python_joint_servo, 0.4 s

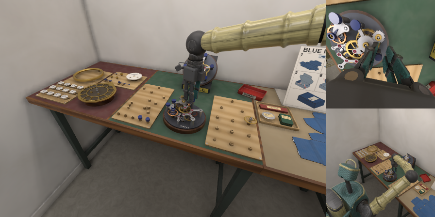R joints 128 23 59 97 -56 -75 3, 731 -14 80, -1 -1 -100, 83 -55 0, 24. Torso joints 458. Base. Camera 136 16 452, 78 14 -61, 17 -99 0
arm.servo_j([2.234, 0.407, 1.021, 1.699, -0.980, -1.305, 0.048])
arm.gripper.move(0.024)
torso.move(0.458)
base.move(0.000, 0.000, 0.000)

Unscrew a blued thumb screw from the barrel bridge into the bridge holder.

arm.servo_j([2.258, 0.467, 1.009, 1.769, -0.994, -1.300, 0.054])
arm.gripper.move(0.023)
